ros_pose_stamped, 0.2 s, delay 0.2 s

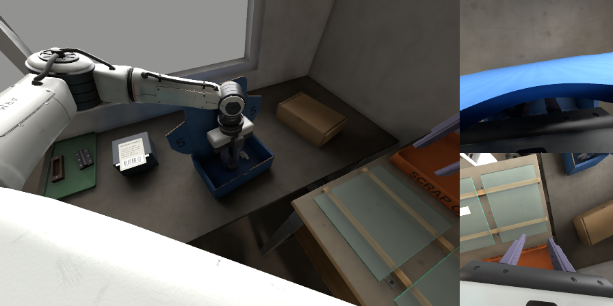R 475 -331 975, 4 9 -99, 93 35 7, 59. L 468 120 770, 0 0 -100, 76 -65 0, 30. Base. Head 17 53. Camera 141 22 1271, 58 18 -80, 30 -96 0
right_pose: {position: {x: 0.4752, y: -0.3306, z: 0.9750}, orientation: {x: -0.568, y: -0.821, z: -0.050, w: 0.010}}
right_gripper: {position: 0.0592}
left_pose: {position: {x: 0.4682, y: 0.1204, z: 0.7697}, orientation: {x: -0.908, y: -0.420, z: 0.001, w: 0.000}}
left_gripper: {position: 0.0297}
base: {forward: 0.0000, left: 0.0000, turn_left: 0.000}
head: {pan: 0.300, tilt: 0.921}

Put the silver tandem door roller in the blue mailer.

right_pose: {position: {x: 0.4751, y: -0.3306, z: 0.9749}, orientation: {x: -0.568, y: -0.821, z: -0.050, w: 0.010}}
left_pose: {position: {x: 0.4684, y: 0.1203, z: 0.7670}, orientation: {x: -0.907, y: -0.420, z: 0.001, w: 0.000}}
left_gripper: {position: 0.0447}
